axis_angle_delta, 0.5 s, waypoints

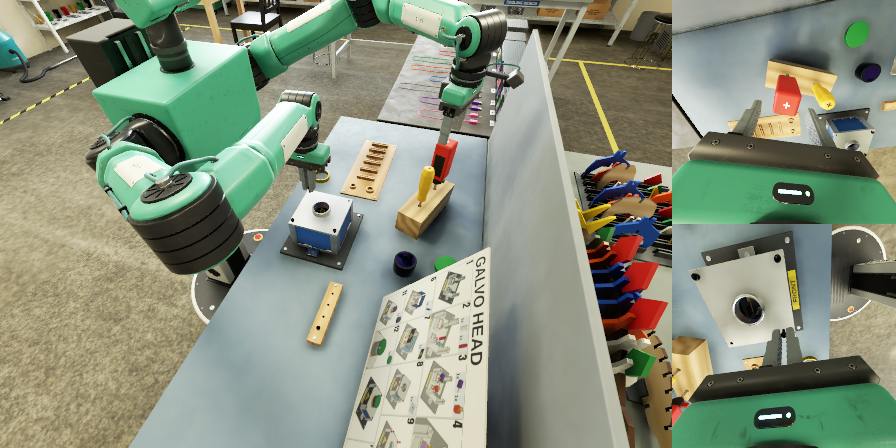R 390 -54 139, 0 -1 -100, -100 0 0, 8. L 701 112 251, -1 1 -100, -33 -94 0, 65. Base. Camera 669 -586 666, -24 61 -75, 94 33 -3

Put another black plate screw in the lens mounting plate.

right position: -0.9 1.8 -1.0; gripper: 0.0
left position: 0.0 0.0 0.0; rotation: 0.99 0.04 -0.10 0.1
base: 0.0 0.0 0.0
